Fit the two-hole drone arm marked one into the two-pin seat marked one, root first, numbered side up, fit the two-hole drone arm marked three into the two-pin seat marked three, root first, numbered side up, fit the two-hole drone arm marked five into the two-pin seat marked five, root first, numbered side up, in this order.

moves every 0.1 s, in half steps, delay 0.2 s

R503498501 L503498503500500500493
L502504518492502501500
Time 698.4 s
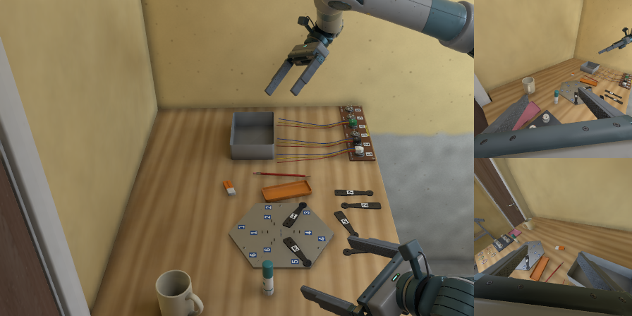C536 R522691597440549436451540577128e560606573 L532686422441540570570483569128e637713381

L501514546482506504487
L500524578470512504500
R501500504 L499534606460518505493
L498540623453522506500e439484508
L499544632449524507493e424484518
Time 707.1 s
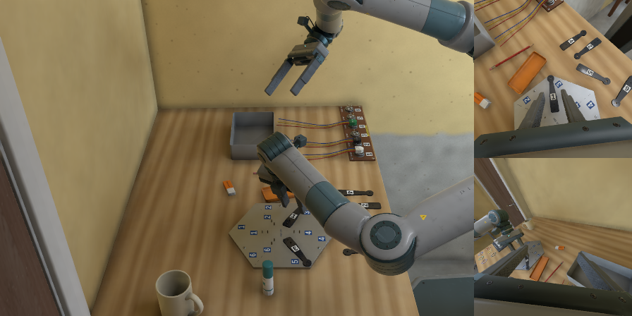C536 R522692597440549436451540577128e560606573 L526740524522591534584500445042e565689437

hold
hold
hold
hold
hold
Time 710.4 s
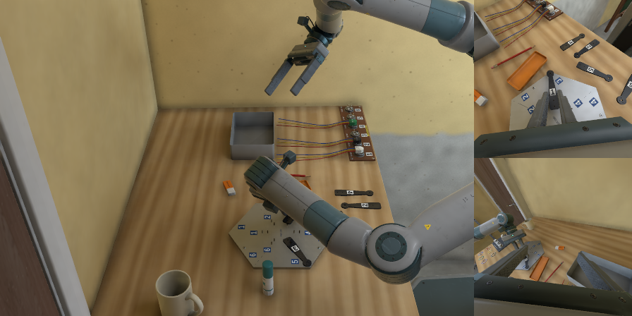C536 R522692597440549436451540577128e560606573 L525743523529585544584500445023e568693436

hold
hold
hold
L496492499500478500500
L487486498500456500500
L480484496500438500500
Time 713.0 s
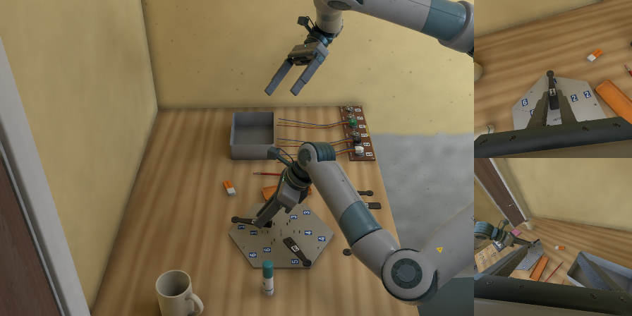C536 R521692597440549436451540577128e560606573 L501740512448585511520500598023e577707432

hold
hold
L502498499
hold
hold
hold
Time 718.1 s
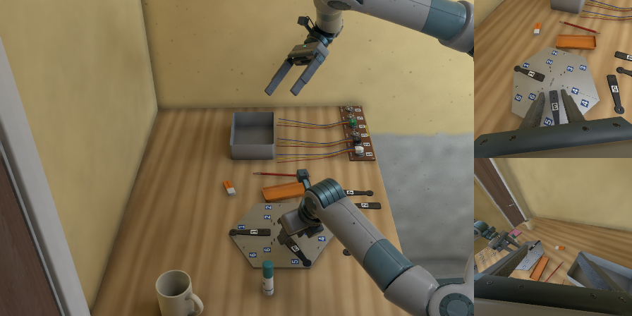C536 R522692597440549436451540577128e560606573 L521744500477586546589500546042e589700404

L503512501500500500500
hold
hold
L502498499500500500460
L502498499500500500460
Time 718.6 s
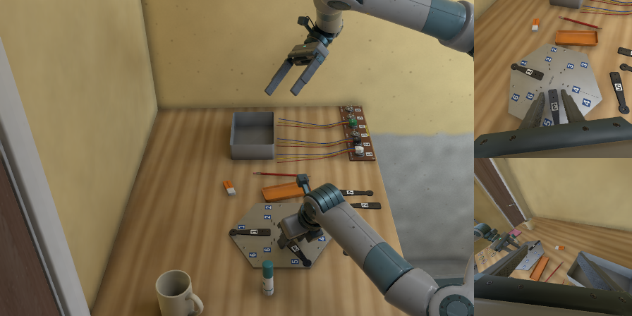C536 R522691597440549436451540577128e560606573 L521747500477586546589500545042e589702404

L502498499500500500472
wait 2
L502494499
L502490499
L502482499
L502476499
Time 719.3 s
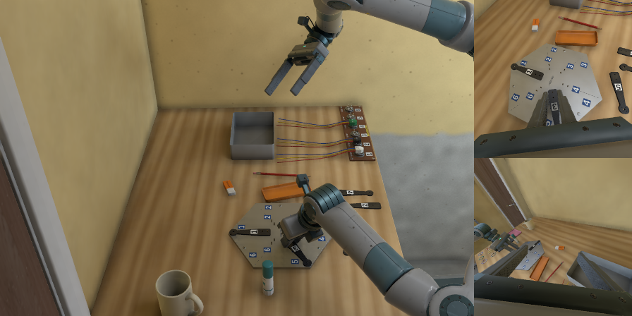C536 R522692597440549436451540577128e560606573 L521747500477586546589500545023e589702404

L502468499
L502464499
L503472501
L501484502
hold
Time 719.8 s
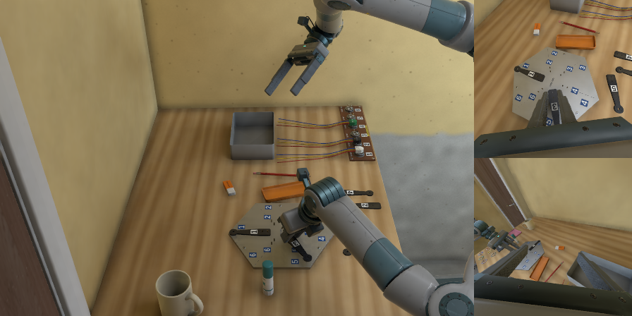C536 R522691597440549436451540577128e560606573 L521741500477586546589500545023e588700404

hold
hold
hold
L500490506500478500500
L498484513500454500500
L496484520500436500500
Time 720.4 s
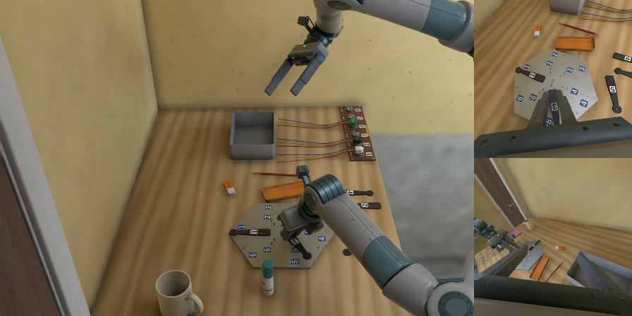C536 R522692597440549436451540577128e560606573 L521740500477586546589500545023e588699404

L498486524500432500500
L496490525500430500500
L496492525500430500500
L498494524498430501500
L500496523498430501500
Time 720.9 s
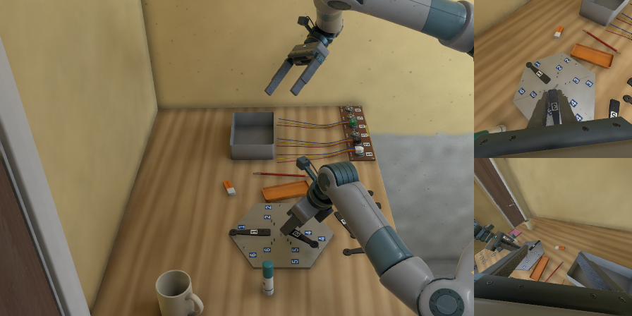C536 R522691597440549436451540577128e560606573 L520738504461586533565500576023e586703410

L502496523498430501500e472526590
L502498523500430500500e462504585
L502498523498430501500e451480578
R502498499 L503498522498430501500e446464576
L503498522498430501500e445456580
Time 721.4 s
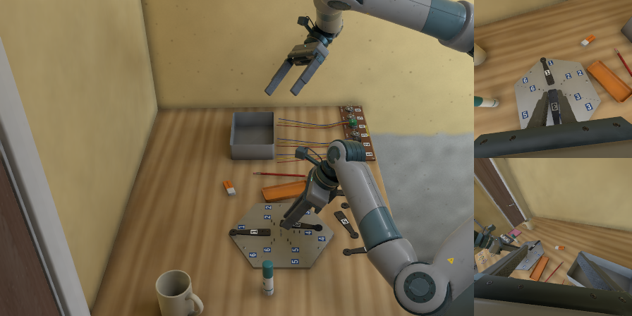C536 R522692597440549436451540577128e560606573 L519738508450586510520500598023e581709427

L506498523500430500500e450456581
L508500523500432500500e453454584
L508500523500432500500e457454585
L510502522500432500500e459446584
L510504522500430500500e458430580
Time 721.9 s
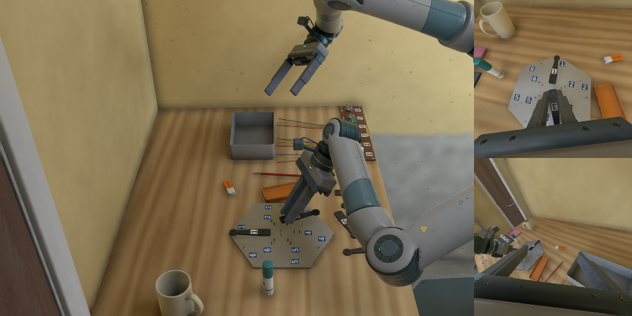C536 R521692597440549436451540577128e560606573 L520738513451586485470500595023e570701444

L511508519500430500500e459424578
L510512518500432500500e466428573
L508518512500444500500e478448558
L507518508500460500500e487464543
L507514502501478502500e494480519
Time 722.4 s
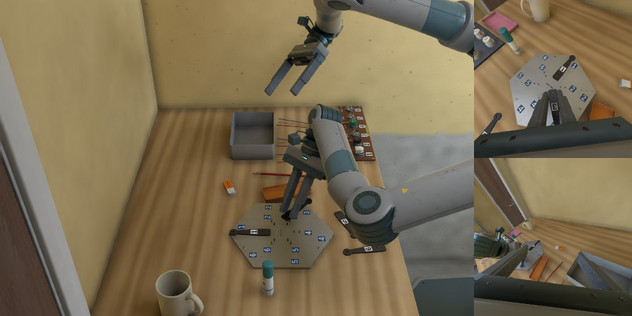C536 R521692597440549436451540577128e560606573 L521740518464585462428501570023e561688460

L504506499503490501500
hold
hold
hold
hold
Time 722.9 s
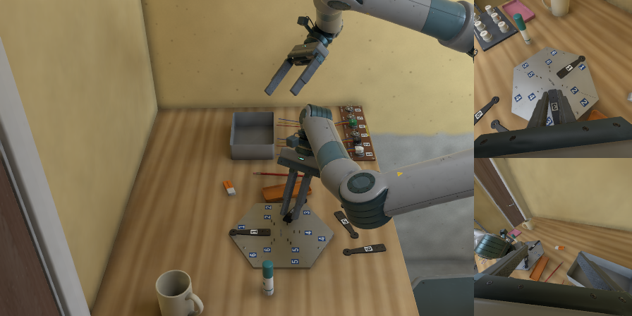C536 R521692597440549436451540577128e560606573 L522743519471585457417500555023e560683465

hold
L501500497
L501504496e497490497
L501506496e495484498
L501506497e494480500
L503506497e494482500
L504508499e494482502
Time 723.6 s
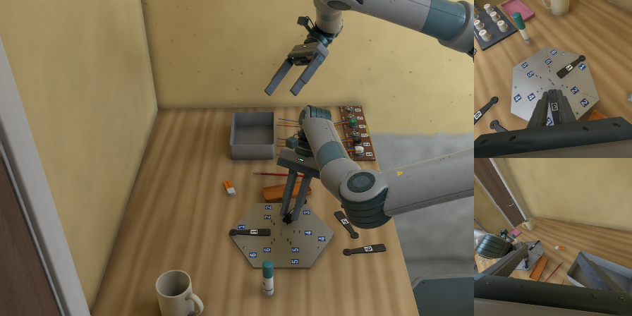C536 R521692597440549436451540577128e560606573 L522743519471586457417500555023e559682465

L504510499e496486501
L502510499e496484501
L502512499e497486503
L502512499e497488503
Le497490503
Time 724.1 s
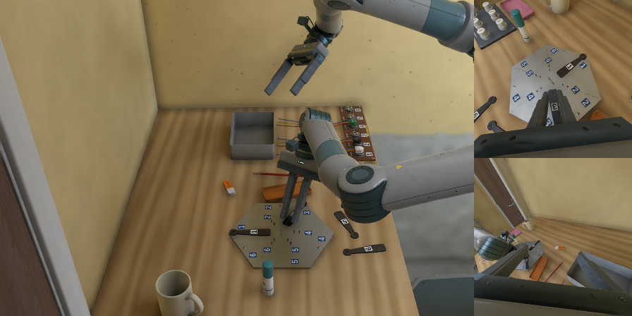C536 R521692597440549436451540577128e560606573 L522746519471586457417500555023e558678465

hold
hold
hold
hold
L502502499502500499519
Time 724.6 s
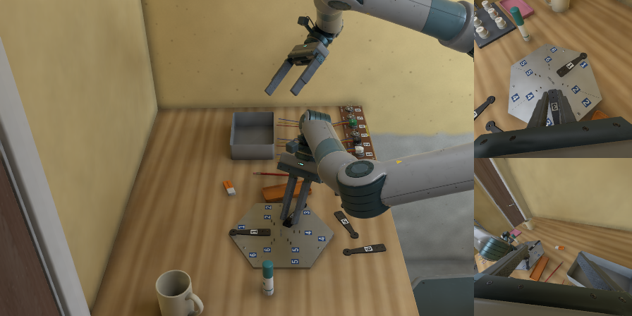C536 R522692597440549436451540577128e560606573 L522747519471585457417500555023e557676465

L502500499e497488499
L503498497
L505496496
L505484496500502500500e494474500
L503468497499506498500e489450499
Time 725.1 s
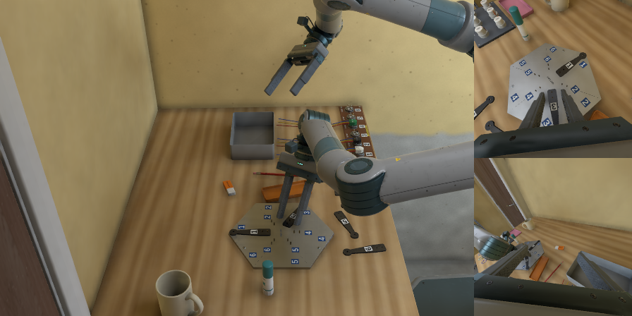C536 R521692597440549436451540577128e560606573 L521747519471586457417500555042e557674465

L506456498498522488500e485426494
L515452499496540476500
L524456496495554466500
L533462493496560463500
L541472490498562465500
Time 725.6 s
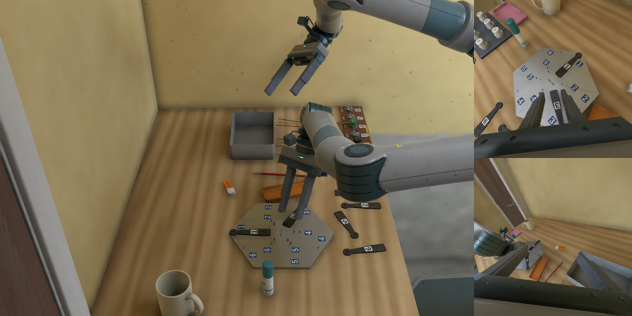C536 R521692597440549436451540577128e560606573 L523740519472587460426507567042e555664464

L547478490499562466500
L552486491499564466500
L554490490500564468500
L554494490500566470500
L554496490501566472500
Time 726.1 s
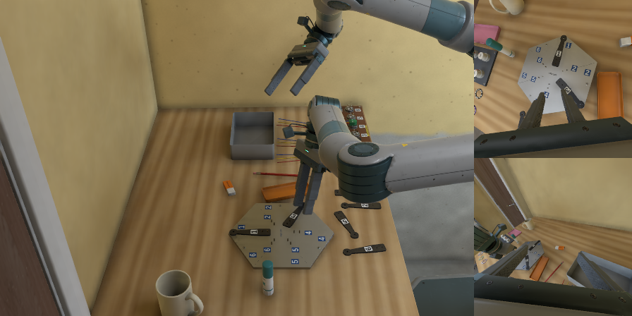C536 R521692597440549436451540577128e560606573 L531735517479593470466522591042e554658456

L554498490501566472500
L556500489502566474500
L556500489504566475500
L556500489505568477500
L553500488505568479500
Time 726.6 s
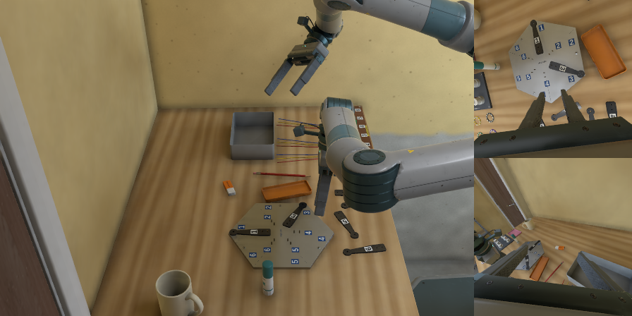C536 R521692597440549436451540577128e560606573 L542735515485597479517524596042e555656447

L553502488505568479500e508498457
L554506490508568480500e511512458
L554508490508568480500e512520456
L552514491509568484500
L548520492512568485500
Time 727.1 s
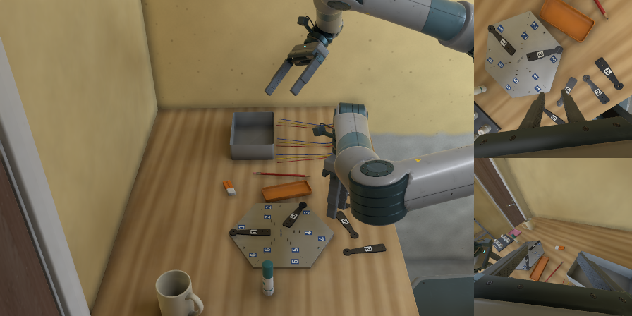C536 R521692597440549436451540577128e560606573 L553736513492599489563514576042e557656438

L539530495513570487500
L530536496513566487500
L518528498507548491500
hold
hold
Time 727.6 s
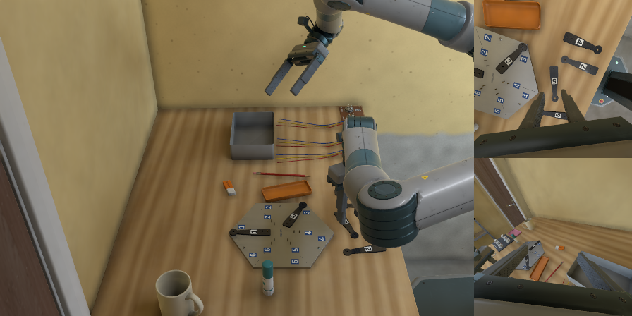C536 R521692597440549436451540577128e560606573 L561741512499600499593501537042e560661430

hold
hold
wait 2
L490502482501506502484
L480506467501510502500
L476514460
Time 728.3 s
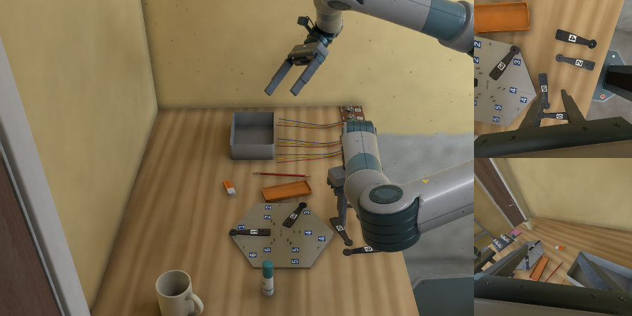C536 R521692597440549436451540577128e560606573 L562743512500600500595500531042e560663429

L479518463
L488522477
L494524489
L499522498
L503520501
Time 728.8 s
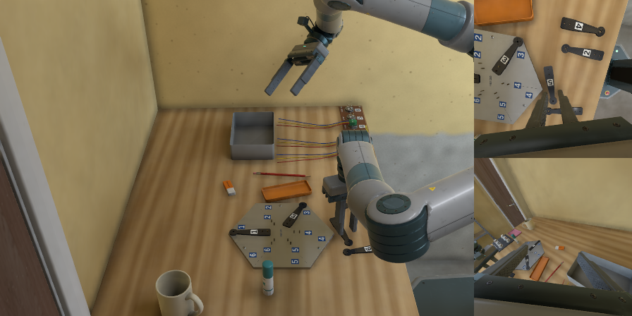C536 R521692597440549436451540577128e560606573 L558746506500600500596500527026e563664423

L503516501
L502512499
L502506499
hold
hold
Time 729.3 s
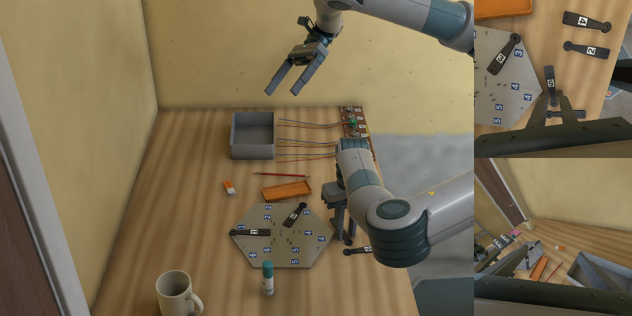C536 R521692597440549436451540577128e560606573 L558750506500600500596500527026e563666423

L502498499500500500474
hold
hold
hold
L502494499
